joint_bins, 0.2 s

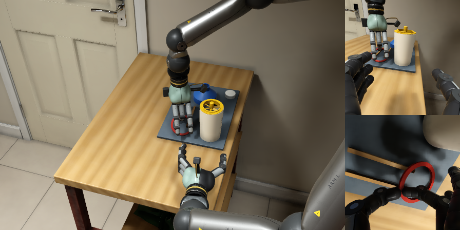R joints 73 15 -109 50 -63 5 12, 606 -168 43, -5 3 -100, -43 90 5, 0, tips 0 -11 128, 23 82 143, 0 7 130, -23 82 143. L joints 15 29 -31 67 -62 34 87, 468 53 106, 14 -99 -9, -99 -14 1, 103, tips 0 61 144, 23 -59 147, 0 -59 147, -23 -59 147. Torso joints 901. Base. Camera 280 896 1019, 24 -72 -66, -95 -31 -1

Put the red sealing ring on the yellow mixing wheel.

129 133 133 125 127 144 120 0 128 128 128 128 128 128 128 128 128 128 128 128 128 128 128 128 128 128 128 206 128 128 128 128 128 128 128 128 128 128 128 128 128 128 128 128
